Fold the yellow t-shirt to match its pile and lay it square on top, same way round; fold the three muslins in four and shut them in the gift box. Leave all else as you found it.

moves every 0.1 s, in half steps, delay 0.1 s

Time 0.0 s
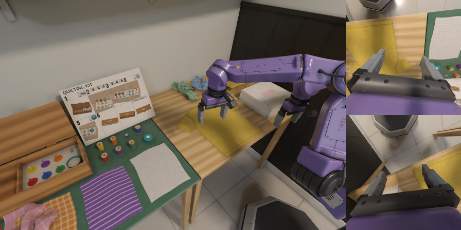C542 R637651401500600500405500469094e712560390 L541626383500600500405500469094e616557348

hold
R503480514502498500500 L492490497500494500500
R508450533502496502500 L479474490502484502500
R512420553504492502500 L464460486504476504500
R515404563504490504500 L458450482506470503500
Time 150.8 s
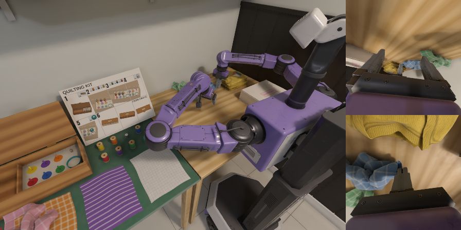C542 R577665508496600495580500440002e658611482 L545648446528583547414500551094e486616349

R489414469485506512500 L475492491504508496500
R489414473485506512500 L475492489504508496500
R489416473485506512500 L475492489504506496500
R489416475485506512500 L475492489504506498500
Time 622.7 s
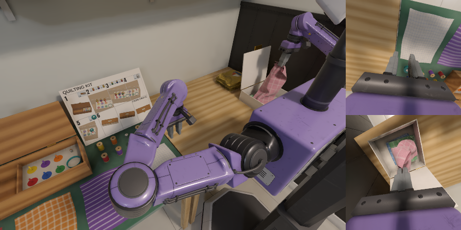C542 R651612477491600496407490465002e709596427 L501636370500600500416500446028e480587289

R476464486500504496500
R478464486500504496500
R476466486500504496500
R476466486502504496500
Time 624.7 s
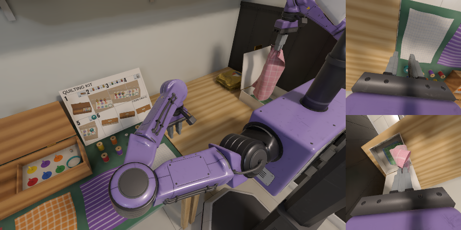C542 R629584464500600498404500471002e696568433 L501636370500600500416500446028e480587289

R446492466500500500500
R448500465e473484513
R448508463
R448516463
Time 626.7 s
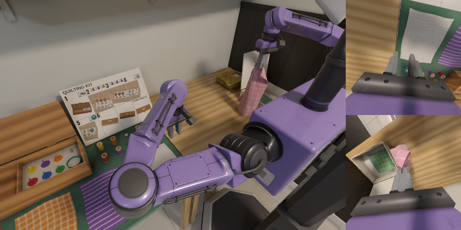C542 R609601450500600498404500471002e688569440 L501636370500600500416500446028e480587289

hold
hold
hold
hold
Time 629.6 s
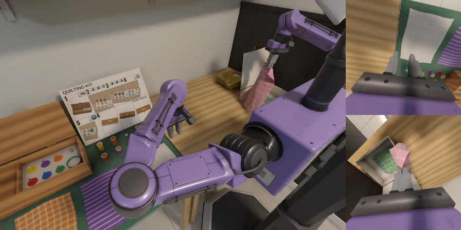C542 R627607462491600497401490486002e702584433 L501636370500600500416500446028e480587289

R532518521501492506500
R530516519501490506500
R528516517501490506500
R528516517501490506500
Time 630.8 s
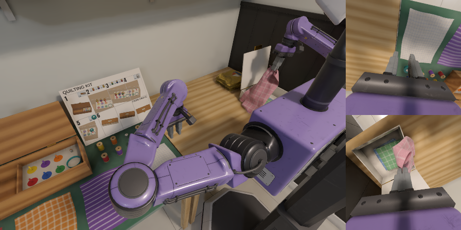C542 R640615470483598494406482470002e709596426 L501636370500600500416500446028e480587289

R528518517500488502500
R528518517498488502500
R528520517498488502500
R528522519498490502500
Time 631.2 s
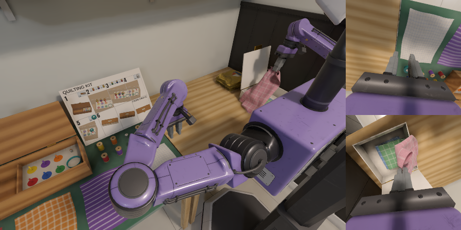C542 R645618473482598493409480464002e710598425 L501636370500600500416500446028e480587289

R530524519500490500500
R530524521502492500500
R532526521502492498500
R532528521502492498500
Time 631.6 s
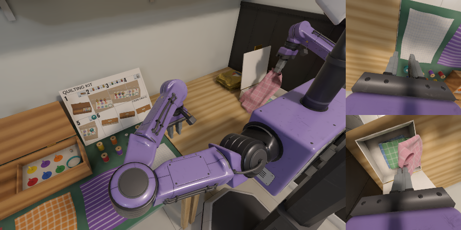C542 R649622476481598492411480460002e711600424 L501636370500600500416500446028e480587289

R534530520502492496500
R535532522502492496500
R532530521502492496500
R524522516
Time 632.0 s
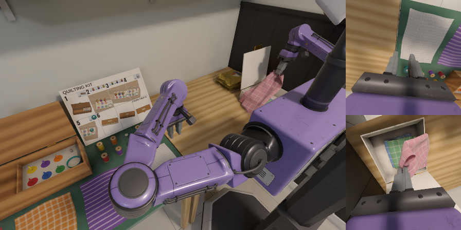C542 R655627480484598492412482456002e712602422 L501636370500600500416500446028e480587289

hold
hold
hold
hold
hold
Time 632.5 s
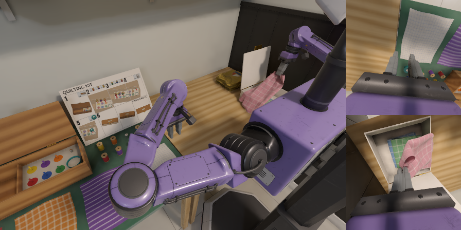C542 R657629481485598492413483454002e712603422 L501636370500600500416500446028e480587289

R502500502
R509506505502500498500
R517512512504498496500
R526518515503498494500
R530520519503498494500
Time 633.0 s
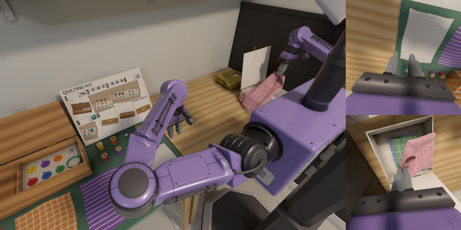C542 R658630482486599493413484453002e712603422 L501636370500600500416500446028e480587289

R530520519503498494500
R530520519505498493500
R530518519505498491500
R530518519505498491500
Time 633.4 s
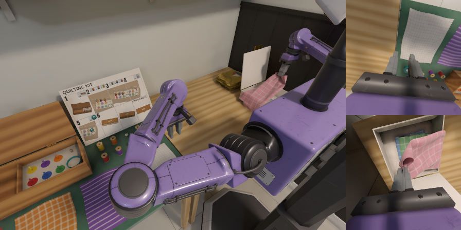C542 R664633486490599495413489452002e712604421 L501636370500600500416500446028e480587289

R530518519505498491500
R530518519505498491500
R530516519505498491500
R528514517503498492500
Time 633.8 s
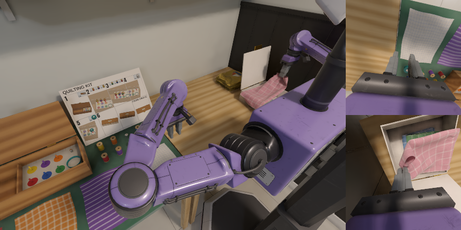C542 R668636488494600497413493451002e712605421 L501636370500600500416500446028e480587289

R521510512
hold
hold
hold
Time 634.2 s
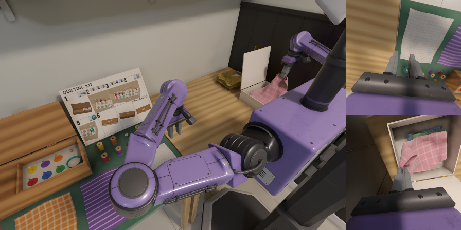C542 R671638490497600498413496450002e712605421 L501636370500600500416500446028e480587289

hold
hold
hold
hold
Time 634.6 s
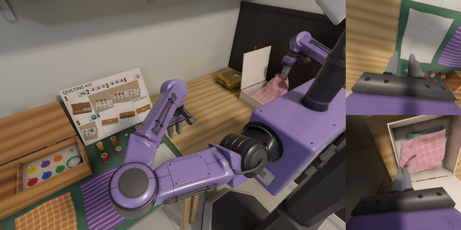C542 R671638490497600498413496450002e712605421 L501636370500600500416500446028e480587289

hold
hold
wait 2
R489482495500502502500
R481466488
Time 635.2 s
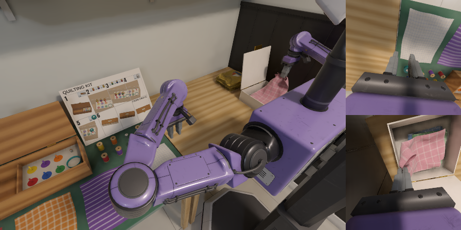C542 R671637490497600498413496450002e712605421 L501636370500600500416500446028e480587289

R470450483498504504500
R465446478
R463444478496504504500
R463446478498504502500
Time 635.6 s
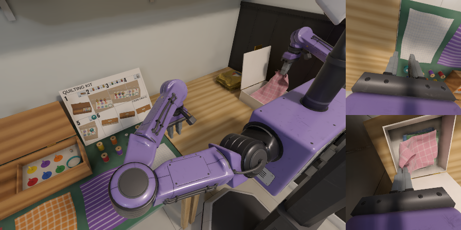C542 R667630488495600498412495452002e712603422 L501636370500600500416500446028e480587289

R463446478498506502500
R463448476
R463448476500506500500
R463450474500506498500
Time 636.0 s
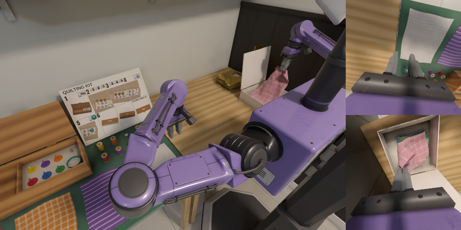C542 R661622484494600497411493454002e711600424 L501636370500600500416500446028e480587289

R461450474500506498500
R461452474500506498500
R461452474500506500500
R461452476502506500500
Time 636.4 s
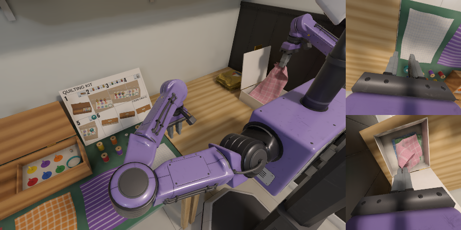C542 R655614480495600497410495457002e710596426 L501636370500600500416500446028e480587289

R463450476502506498500
R463450476502506498500
R463450476502506496500
R463452478502506496500
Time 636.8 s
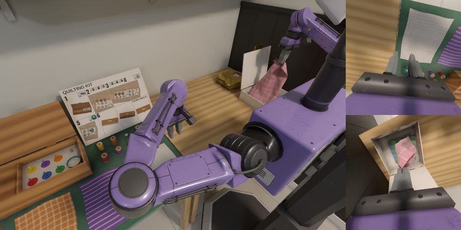C542 R649606476496600499408496460002e708592428 L501636370500600500416500446028e480587289

R465452478502506496500
R465452478500506496500
R465452476500506496500
R463452476502506496500
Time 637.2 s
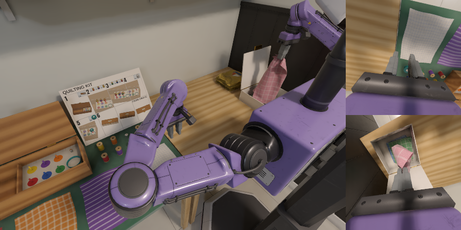C542 R643599473498600499407498463002e705586431 L501636370500600500416500446028e480587289

R459454474
R457454472502506498500
R454452469
R452450469500504500500
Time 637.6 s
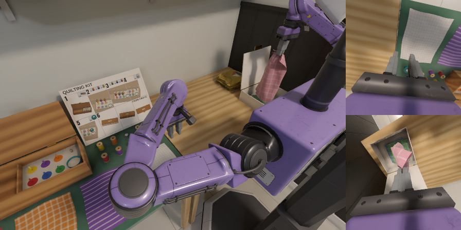C542 R637592469500600500406500466002e701579433 L501636370500600500416500446028e480587289

R450452467500504500500
R448456465
R446466464500504500500
R444476462
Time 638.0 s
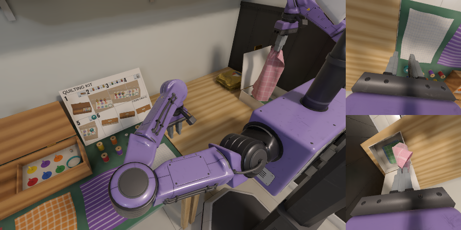C542 R628583463500600500405500468002e695569434 L501636370500600500416500446028e480587289

R442488462500504502500
R439496460
R437500460e465482516
R435500459500502500500
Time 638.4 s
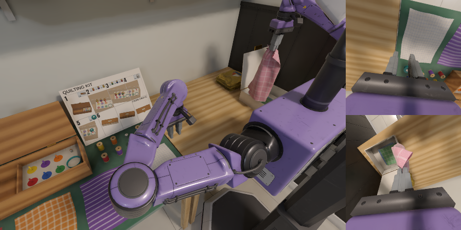C542 R620582457500600500405500470002e692566435 L501636370500600500416500446028e480587289

R435500457
R433500457498504500500
R433502455
R433502455e453478513
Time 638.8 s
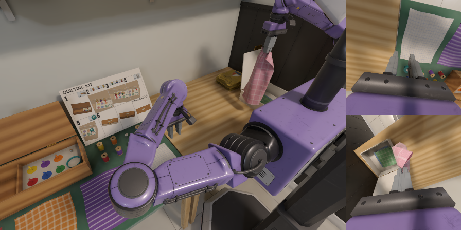C542 R610582451500600500404501471002e686562437 L501636370500600500416500446028e480587289

R433502457500502502500
R433502457
R433502457500504500500
R435504457
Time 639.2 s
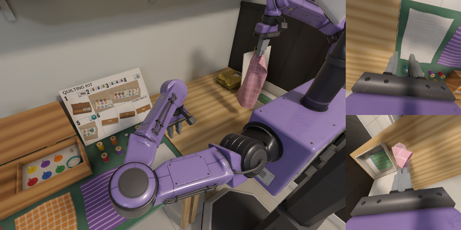C542 R599582444500600500404500472002e678558438 L501636370500600500416500446028e480587289

R435506457500504500500e446478506
R437508458e447484508
R437508458500504502500e444486506
R437508458e444484504
